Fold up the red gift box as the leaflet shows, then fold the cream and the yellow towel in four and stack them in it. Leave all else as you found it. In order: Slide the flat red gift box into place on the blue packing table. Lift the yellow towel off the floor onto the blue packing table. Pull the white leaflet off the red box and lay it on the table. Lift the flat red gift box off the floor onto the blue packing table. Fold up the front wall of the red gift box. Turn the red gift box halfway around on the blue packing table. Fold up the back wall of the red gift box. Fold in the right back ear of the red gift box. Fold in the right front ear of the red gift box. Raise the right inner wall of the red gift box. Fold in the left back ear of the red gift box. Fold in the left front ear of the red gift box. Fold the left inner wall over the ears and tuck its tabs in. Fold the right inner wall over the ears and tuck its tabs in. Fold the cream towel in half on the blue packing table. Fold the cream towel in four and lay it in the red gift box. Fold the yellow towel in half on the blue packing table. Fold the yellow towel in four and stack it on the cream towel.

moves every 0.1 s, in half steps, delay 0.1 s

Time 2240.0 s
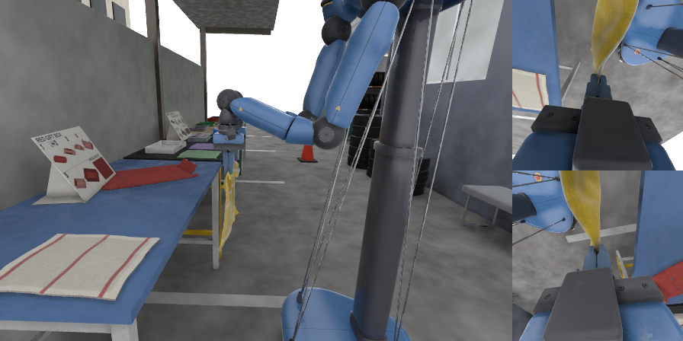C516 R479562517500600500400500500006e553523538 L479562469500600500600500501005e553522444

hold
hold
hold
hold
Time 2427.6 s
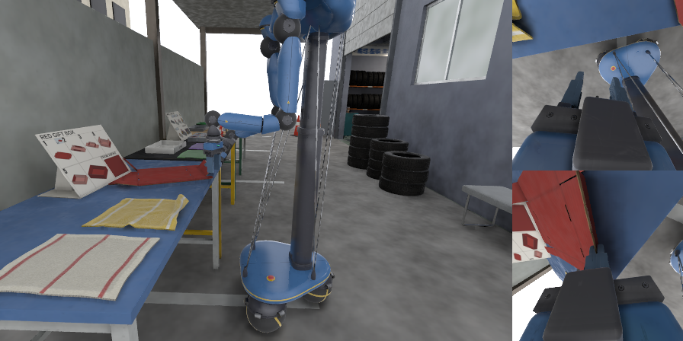C516 R428602635439574472568567531002e533523667 L453585551500600500536500593051e533524556

R499500503
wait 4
R500500500500500500515
hold
hold
hold
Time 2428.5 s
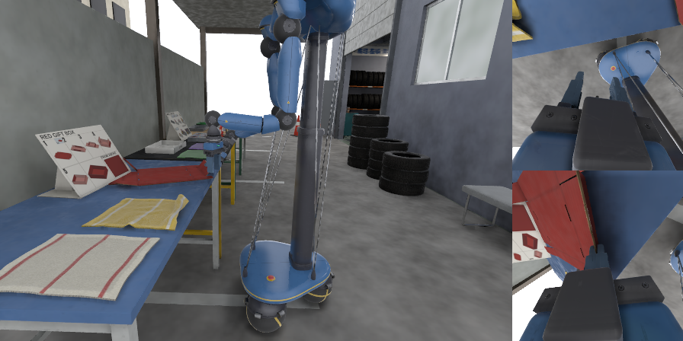C516 R427602635439574472568567531002e533523667 L453585551500600500536500593051e533524556

hold
hold
hold
hold
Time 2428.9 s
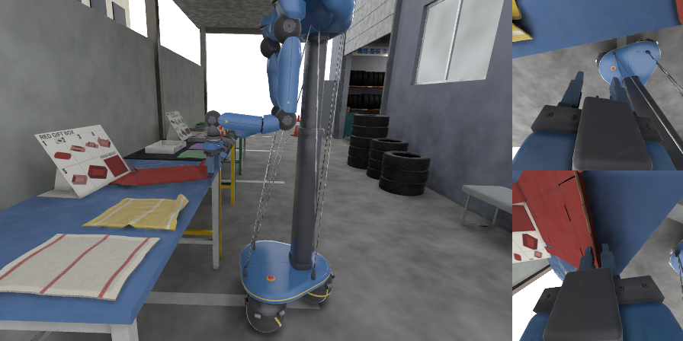C516 R427602635439574472568567531017e533523667 L453585551500600500536500593051e533524556

hold
R494506499
R487514499
R485516498
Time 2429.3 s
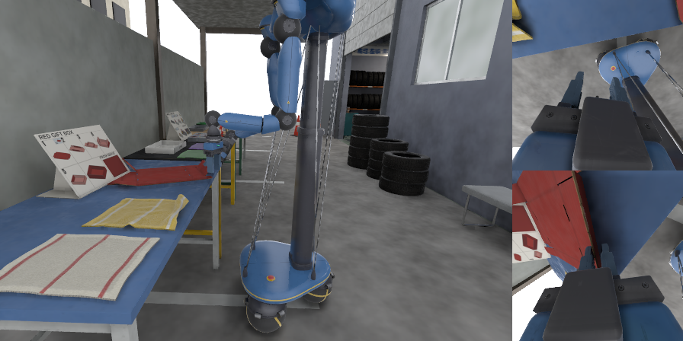C516 R427603635439574472568567531017e531523666 L453585551500600500536500593051e533524556

R485514498
R490508499
hold
hold
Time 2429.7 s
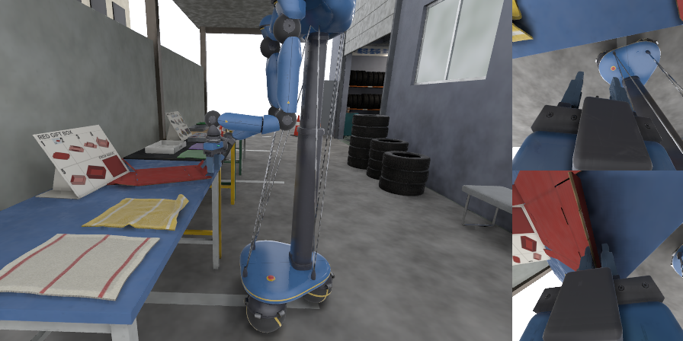C516 R424606634439574472568567531017e528524665 L453585551500600500536500593051e533524556

hold
hold
hold
R501500497
